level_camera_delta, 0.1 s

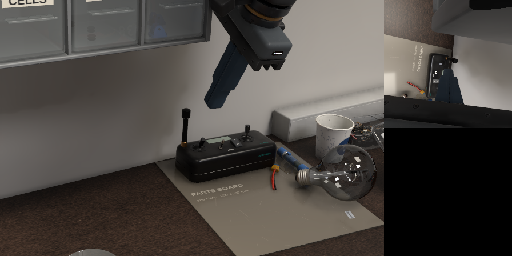R 59 373 926, -29 91 31, -44 -41 80, 0. Camera 1271, 3 42 91, 100 -6 0

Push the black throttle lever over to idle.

R514471481500500500540
